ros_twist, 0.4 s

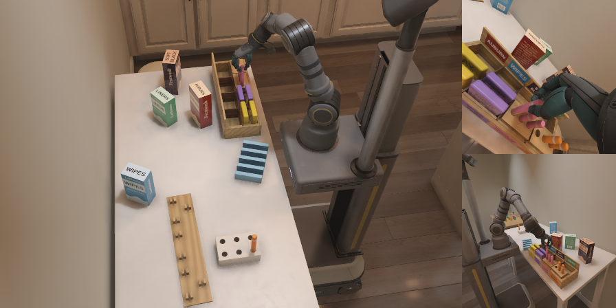R 281 -338 161, -1 -2 -100, 100 1 -1, 8, tips 12 27 104, 18 45 105, 4 49 105. Base. Camera 534 1112 1373, -9 -64 -76, -99 14 1

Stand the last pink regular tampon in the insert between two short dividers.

twist: {linear: {x: -0.001, y: 0.002, z: -0.025}, angular: {x: 0.00, y: 0.00, z: 0.00}}
gripper: {position: 0.000}
thumb: {thumb_x: 0.000, thumb_y: 0.000, thumb_z: 0.000}
index: {index_x: 0.000, index_y: 0.000, index_z: 0.000}
middle: {middle_x: 0.000, middle_y: 0.000, middle_z: 0.000}
cmd_vel: {linear: {x: 0.000, y: 0.000}, angular: {z: 0.000}}
